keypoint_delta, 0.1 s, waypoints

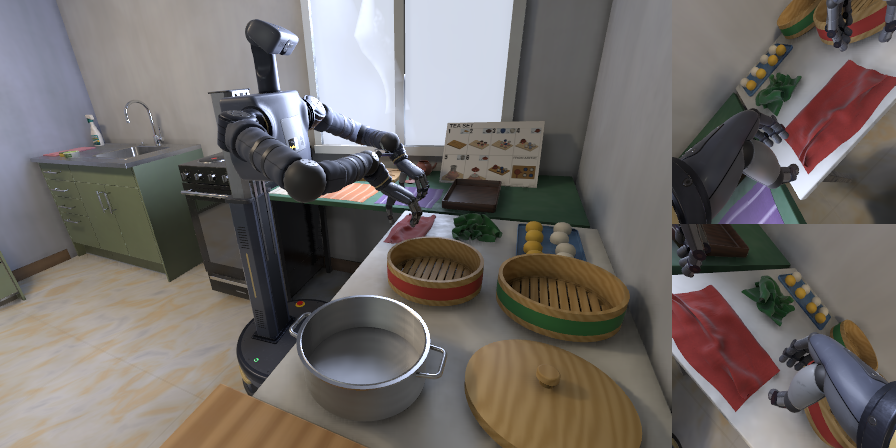R 176 436 1001, -1 100 0, 99 1 -14, 46, tips 15 17 124, 21 77 126, 4 77 125, -12 78 122, -27 80 110. L 250 436 1225, 0 100 0, -72 0 69, 43, tips 15 -18 124, 21 -76 125, 4 -77 125, -13 -78 122, -28 -80 109. Base. Camera 521, -3 39 92, 100 8 0

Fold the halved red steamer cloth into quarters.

R510499501505501491497500509t500500500i500499500m500500501r500500500l500501500 L495499497510500502490500497t500498501i500501500m500501500r500500500l500500500 B500500499
